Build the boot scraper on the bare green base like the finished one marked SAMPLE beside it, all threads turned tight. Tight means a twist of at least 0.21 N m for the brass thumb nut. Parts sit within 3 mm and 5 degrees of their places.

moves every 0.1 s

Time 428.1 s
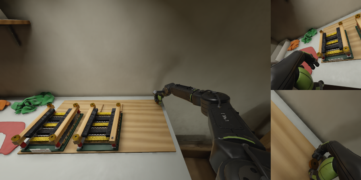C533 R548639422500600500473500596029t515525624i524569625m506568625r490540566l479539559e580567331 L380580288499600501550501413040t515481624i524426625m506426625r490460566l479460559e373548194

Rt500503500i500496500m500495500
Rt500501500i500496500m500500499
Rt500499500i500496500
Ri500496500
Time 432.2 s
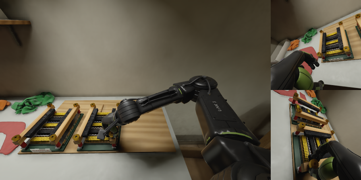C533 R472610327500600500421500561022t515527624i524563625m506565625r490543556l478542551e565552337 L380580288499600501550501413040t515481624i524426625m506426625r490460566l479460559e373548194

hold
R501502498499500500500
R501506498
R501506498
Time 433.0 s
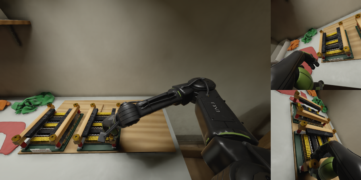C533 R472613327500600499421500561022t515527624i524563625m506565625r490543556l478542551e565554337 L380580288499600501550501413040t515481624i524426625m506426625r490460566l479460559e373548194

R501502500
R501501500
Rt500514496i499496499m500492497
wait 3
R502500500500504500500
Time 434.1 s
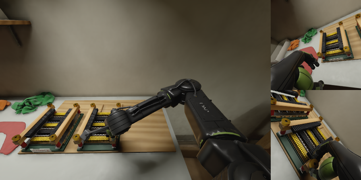C533 R472614327499600498465502594022t515528624i524564625m507565625r490543556l478542551e550557340 L380580288499600501550501413040t515481624i524426625m506426625r490460566l479460559e373548194

R502500499500556499500e440480496
R502500499500554499500e445464491
R502499499501535499500e465473492
R502499499500513499500
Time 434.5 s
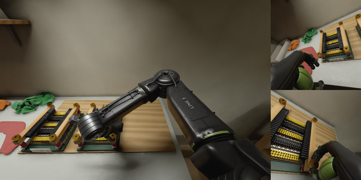C533 R473614328500600499535501594022t514528624i524564625m507565625r490543556l478542551e530546337 L380580288500600501550501413040t515481624i524426625m506426625r490460566l479460559e373548194

hold
hold
R502499499500500500500t501510497i499496499m499493497e499494499
R502500499t500504499i500499500m500497499e497493498
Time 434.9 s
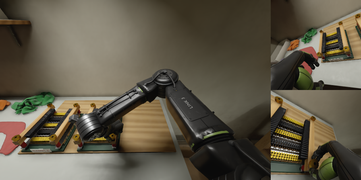C533 R473614327500600499537501593022t515528624i524564625m506565625r490543556l478542551e529545337 L380580288499600501550501413040t515481624i524426625m506426625r490460566l479460559e373548194

R503500501t500499500i500501500m500501500e500493499
R503499503t499497500i500503500m500503500e501492499
R504499504t499496500i500505500m500505500e503496500
R503500505t499495500i500508500m500507500r500499502l501498502e502498500
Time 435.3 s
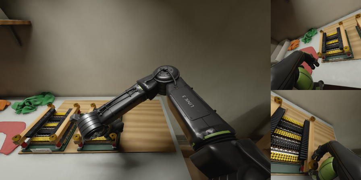C533 R474614329500600499537501593030t515522624i524567625m506568625r490543556l478542551e529542337 L380580288500600501550501413040t515481624i524426625m506426625r490460566l479460559e373548194

R498500508500495500500t500496500r500498506l500498505
R493499511500490500500r500498504l500499504
R494499513500487501500r500497504l500499503
R498499515501487501500t502504499r500498504l500500502
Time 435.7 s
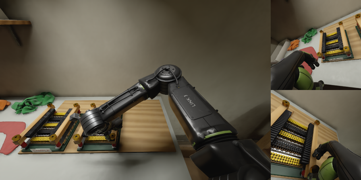C533 R471614333500600498525502597045t514513625i524573625m506573625r490540561l478540555e532542337 L380580288500600501550501413040t515481624i524426625m506426625r490460566l479460559e373548195

R503499515501488500500t501508499
R508499513501488500500t499511499l501500502
R512499508500487500500t496513499r500501501
R514500501500487500500t492511499r500501501l500500502
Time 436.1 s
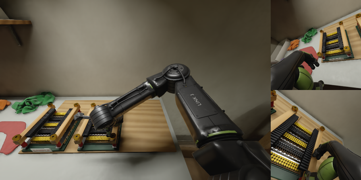C533 R472614338499600499507501600041t526517624i524573625m506573625r490539564l479539558e540541338 L380580288500600501550501413040t515481624i524426625m506426625r490460566l479460559e374548194

R514500495500487500500t488509499r500501501l500500502
R511500488500486500500t488501500r500500501
R505500483500486500500t491495501r500500501
R498500481500486500500t494491501
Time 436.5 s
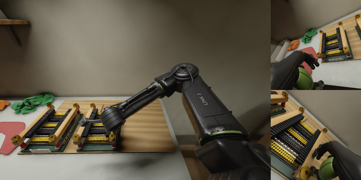C533 R475614334499600499488501599026t512531622i524573625m506573625r490540566l479539560e546541338 L380580288499600501550501413040t515481624i524426625m506426625r490460566l479460559e373548194

R492500483500486500500t498489502
R488500487500487500500t501488502
R485500493500487500500t505491502
R484499498500487500500t508495501
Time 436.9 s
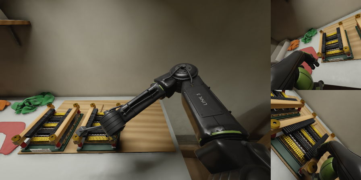C533 R471614330500600499468501595041t506517624i524573625m506573625r490540566l479539560e545541338 L380580288499600501550501413040t515481624i524426625m506426625r490460566l479460559e373548194

R485499504500487501500t509499501
R488499509500487501500t509504500
R493499513500487501500t507508500
R498499514500488501500t503511499
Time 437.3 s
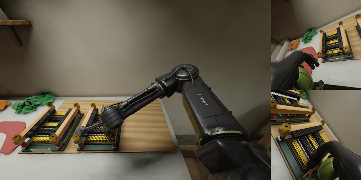C533 R466614333500600499450501586048t519510625i524573625m506573625r490540566l479539560e547542339 L380580288500600501550501413040t515481624i524426625m506426625r490460566l479460559e373548195

R504499512500488500500t499513499
R509499509501487500500t495511499
R514500503501487500500t491506499
R516501496500487500500t491500500
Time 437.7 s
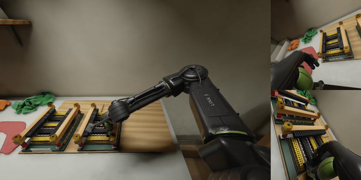C533 R468614336500600499435500576029t523529623i524573625m506573625r490540566l479539560e556542338 L380580288500600501550501413040t515481624i524426625m506426625r490460566l479460559e373548194

R514501489499487500500t490494501e517498497
R511501484499486500500t492489502
R505501481500486500500t495484503
R500501480500487500500t500483503
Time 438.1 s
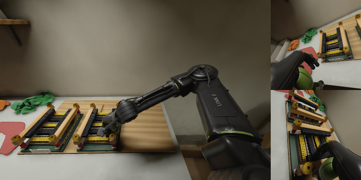C533 R471614331500600499421500562030t507528622i524573625m506573625r490540566l479539560e561541336 L380580288499600501550501413040t515481624i524426625m506426625r490460566l479460559e373548193

R493500482499487500500t505486502
R488500487499487500500t508492501
R485499494500487500500t507497501
R485499500500487501500t506502501
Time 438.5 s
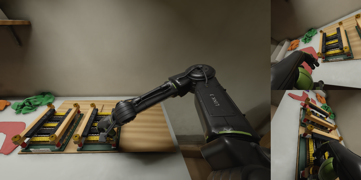C533 R467614326500600499411501545047t514510625i524573625m506573625r490540566l479539560e559541337 L380580288499600501550501413040t515481624i524426625m506426625r490460566l479460559e373548194

R488499505500488501500t503506500e492494500
R491500508500488500500t501510500e495493500
R496499510500487500500t497513499
R502499512500487500500t494513499
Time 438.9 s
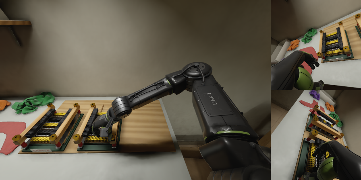C533 R462614328500600498404501527043t526515625i524573625m506573625r490540566l479539560e556539338 L380580289500600501550501413040t515481624i524426625m506426625r490460566l479460559e373548195

R509500512501487500500t489510499
R515501508501487500500t490502500
R519501500500487500500t489496500
R519501494499487500500t492491501
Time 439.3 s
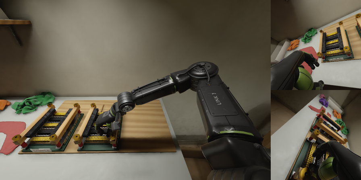C533 R466614331500600499400500508025t514533622i524573625m506573625r490540566l479539560e562539336 L380580288500600501550501413040t515481624i524426625m506426625r490460566l479460559e373548194

R517501488499487500500t495487502
R513501485500487500500t500486502e507503499
R507501488500492500500t504488502
Rt507493501
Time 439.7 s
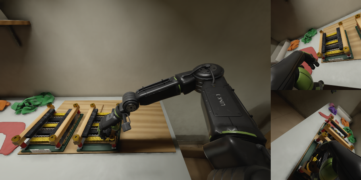C533 R470615327500600499400499492039t507519624i524573625m506573625r490540566l479539560e565540335 L380580288499600501550501413040t515481624i524426625m506426625r490460566l479460559e373548194

Rt507498501
Rt504503500
R501499499500499500500t502505500
R499499493500496500500
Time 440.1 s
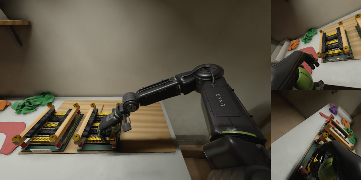C533 R470615327500600499400500491042t514516625i524573625m506573625r490540566l479539560e565541336 L380580288500600501550501413040t515481624i524426625m506426625r490460566l479460559e373548194

R496499488500492500500t501505499
R492499486500490500500t502506499
R487499489499489500500t503509499
R485498494499489500500t502511499
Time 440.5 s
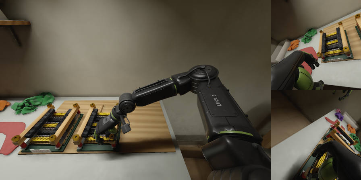C533 R467615322500600498403500477045t517513625i524573625m506573625r490540566l479539560e560542337 L380580288499600501550501413040t515481624i524426625m506426625r490460566l479460559e372548194

R485498500500489501500t499513499
R489499506500489501500t495512499
R495500511500489501500t492507499
R503500512500489501500t492502500
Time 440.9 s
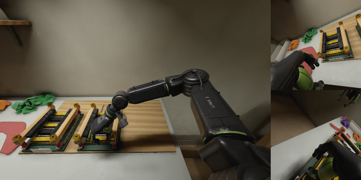C533 R462615324500600498407499462030t517528623i524573625m506573625r490540566l479539560e557547339 L380581289500600501550501413040t515481624i524426625m506426625r490460566l479460559e373548195

R509500510500489500500t496497500
R514499506500490500500t498493501
R518500503500489500500t500490501
R518500497500489500500t502489502
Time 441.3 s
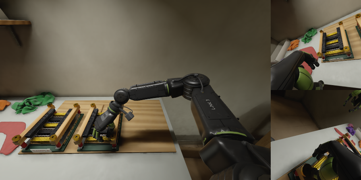C533 R467615327499600499415499447029t509529623i524573625m506573625r490540566l479539560e559551338 L380580288500600501550501413040t515481624i524426625m506426625r490460566l479460559e373548194

R517500492500490500500t505488502
R513500487500490499500t508492502e503499499
R508499484500489499500t509497501e498499500 Le500500502
R500499483500490500500t508501500e492502502
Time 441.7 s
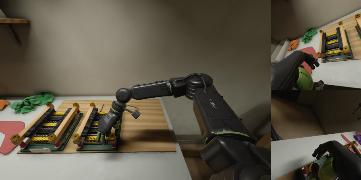C533 R471614323500600499424499435043t515515625i524573625m506573625r490540566l479539560e561550338 L380579288499600500550501413040t515481624i524426625m506426625r490460566l479460559e373547194

R494498485500490500500t504503500e485502503
R490500489500489500500t501505499e482502503 Le500502502
R488500494500490500500t498506499
R489499499500490501500t495508499
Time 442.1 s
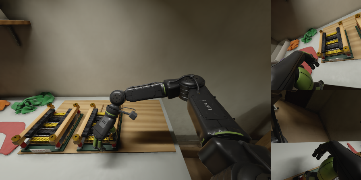C533 R468615318501600499435499424042t525516624i524573625m506573625r490540566l479539560e554552339 L380580288499600500550501413040t515481624i524426625m506426625r490460566l479460559e373548194

R490498505500489501500t494507500
R495499512500489500500t492502500
R501500515500490500500t490498501
R507501516500490501500t488493501
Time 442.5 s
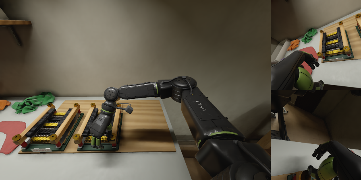C533 R466614322500600499448499414027t520531623i524573625m506573625r490540566l479539560e549554340 L380580289500600501550501413040t515481624i524426625m506426625r490460566l479460559e373548195

R514501514500489501500t490488502
R518501509500489500500t494486502
R519501503500490500500t500487501
R517500496500490500500t504491501e503498500
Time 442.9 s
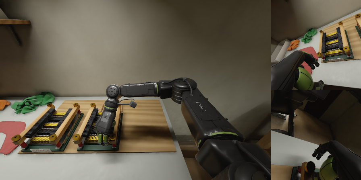C533 R471615325499600498463498407039t506519624i524573625m506573625r490540566l479539560e550556339 L380580288499600501550501413040t515481624i524426625m506426625r490460566l479460559e373547194

R515499492501490499500t507496501
R512498495501490500500t506500501
R509499501500490500500t506503500
R499498509500490500500t503505500
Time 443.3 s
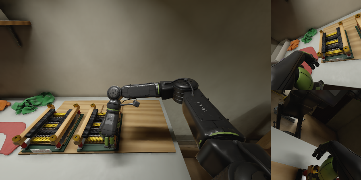C533 R476615324499600499478499402043t514515625i524573625m506573625r490540566l479539560e550556339 L380581288499600501550501413040t515481624i524426625m506426625r490460566l479460559e373548194

R490498512500490500500t501505499
R491499508500494500500
hold
R502499499500500500500t500501500
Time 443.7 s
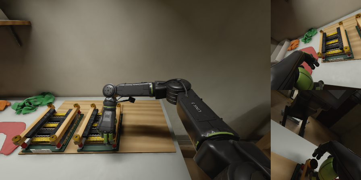C533 R473615327500600499487499401038t515520624i524573625m506573625r490540566l479539560e544557339 L380581288500600501550501413040t515481624i524426625m506426625r490460566l479460559e373548194

hold
hold
hold
R500500500t500511500i500490500m500489500
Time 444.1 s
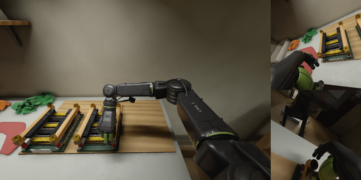C533 R473615327500600499487499401038t515520624i524573625m506573625r490540566l479539560e544557339 L380581288499600501550501413040t515481624i524426625m506426625r490460566l479460559e373548194

Rt500507499i499497500m500497500r500500499l500500499
R501499500t500503500i500497500m500497500r499500500l501500500
R501499500500501500500t500501500i500499500m500499500
Rt501514497i499492499m500492498r500500499l500500499
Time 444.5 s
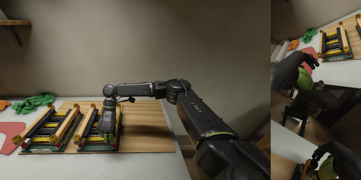C533 R472615327500600499487499401027t515525624i524568625m506568625r490540566l479539559e544557339 L380581288499600501550501413040t515481624i524426625m506426625r490460566l479460559e373548194

Rt502526491i498486496m499487495r500500497l500500497
R502499499t503532487i498484494m499486493
R502499499500504500500m499487495r500500497l501501497
R501499499500524500500t504531488i498483495m500487495r500500497e521496500 Le500501501
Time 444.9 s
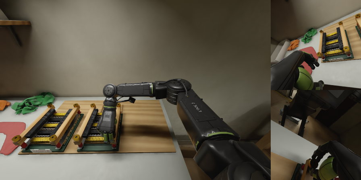C533 R473616327500600499484499401020t515529624i524565625m506563624r490540563l479539556e545557339 L380581288500600501550501413040t515481624i524426625m506426625r490460566l479460559e373548193

R501498498500541500500l501501498
R502498498500530500500t504530488i497484495r500500497l500500498
R501499498500511500500t505528489i498486495m500489495l500500498
Rt507524492i498488496m500490496r500501497l500500498
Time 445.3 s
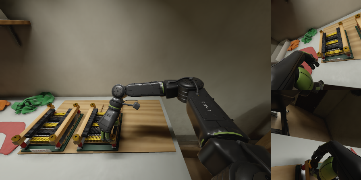C533 R472615327500600499446499416020t512529624i524564625m506563624r490540559l479540554e555554339 L380580288499600501550501413040t515481624i524426625m506426625r490460566l479460559e373547194

Rt507522493i498490497m499492497l500501498
R501499499500503500500t507519494i498491497m499493497r500501498l500501498
R501499499500523500500t506518495i498492498m499494498r500501499e518492497
R501499499501543499500t506517495m500495498r500501499l500501499
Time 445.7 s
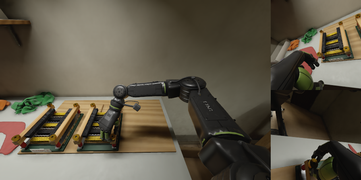C533 R472614327500600499434499425020t514528624i524565625m506562624r490541557l478541551e559553338 L380580288500600501550501413040t515481624i524426625m506426625r490460566l479460559e373547193

R502499498500544500500t505518494i498491497r500501499
R501499498500536501500i498490497r500501499e517478494
R501499499500532500500t505520494m500494498r500502499
R500499499500528499500t505524492i498488496m500492497
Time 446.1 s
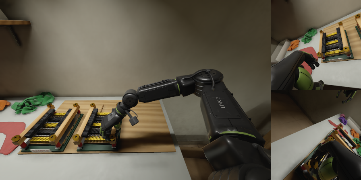C533 R472615327500600499403499474021t514528624i523565625m506563624r490542556l478542551e567544335 L380580288499600501550501413040t515481624i524426625m506426625r490460566l479460559e373547194

R500499498500516500500i498487496
hold
Rt506524492
Ri498488496
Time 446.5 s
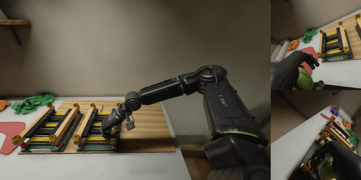C533 R472615327499600498401499488020t514528624i523564625m506563624r490543556l478542551e568541335 L380580288499600501550501413040t515481624i524426625m506426625r490460566l479460559e373547194

R500499499501503499500
R500499499501513499500t506522492i499489496m500493497
R501499498501523499500e501502500
R500499498500527500500e503516502
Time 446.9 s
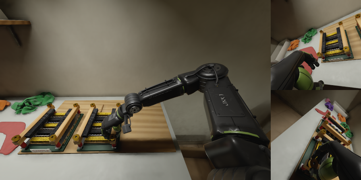C533 R473615327500600499400500506020t514528624i524565625m506563624r490543556l478542551e568540335 L380580288499600501550501413040t515481624i524426625m506426625r490460566l479460559e373547194

R500499499500529500500e501525504
R500499499501537500500t507524492i498488496m500492497e492534506
R500498499501545500500t507525492i497487496m500491497e482533508
R500498499501535500500
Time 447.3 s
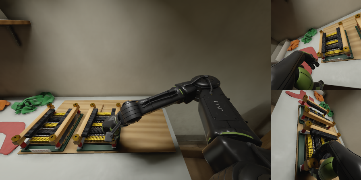C533 R473615327500600498418501557020t515529624i524565625m506563624r490543556l478542551e565553337 L380580288499600501550501413040t515481624i524426625m506426625r490460566l479460559e373547194

R499498499501517500500
hold
Rt506523492m500492497
R499498500500500500500
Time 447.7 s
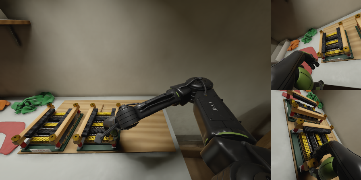C533 R473614327500600499427500569020t515529624i523565625m506563625r490543556l478542551e562554338 L380580288499600501550501413040t515481624i524426625m506426625r490460566l479460559e373547194

R499498499500515500500t505521493i499488496m500493497
R500498499500538499500e461502506
R499498499500553499500
R499498499500558499500e438501501 Le500500502
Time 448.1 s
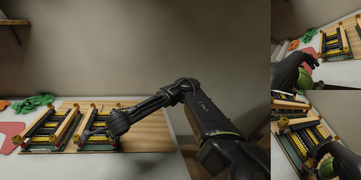C533 R473615327500600498468502595020t515528624i524565625m506563624r490543556l478542551e549556339 L380580288499600501550501413040t515481624i524426625m506426625r490460566l479460559e373547194

R500498499501543499500e454493498 Le500500501
R500498500501520499500
R500498500
hold
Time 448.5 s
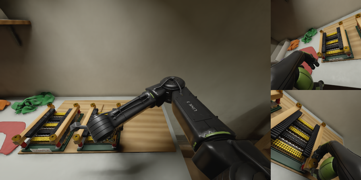C533 R473615327500600498506502600020t514529624i524565625m506563624r490543556l478542551e538554339 L380580288500600501550501413040t515481624i524426625m506426625r490460566l479460559e373547194

hold
R500498500500515500500e484486497
R500498500500539500500e464467491
R500498499500554499500t508521493e455459485
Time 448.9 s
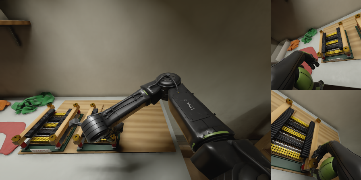C533 R473615327499600498533502594020t513529624i524565625m506563624r490543556l478542551e530547337 L380580288499600501550501413040t515481624i524426625m506426625r490460566l479460559e373547194

R501498500500557499500e459465482
R501497500500543499500
R501497500500520500500e489496495
hold
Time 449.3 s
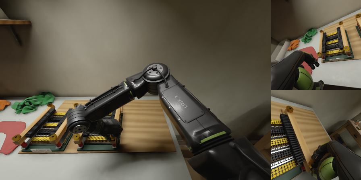C533 R473615327500600499580501559020t512529624i524564625m506564625r490543556l478542551e520539333 L380580288500600501550501413040t515481624i524426625m506426625r490460566l479460559e374547194

R502497500500501500500t510521493m500491497
hold
R501498500t505510498i499494499m500496499
Rt499500500i500501500m500501500
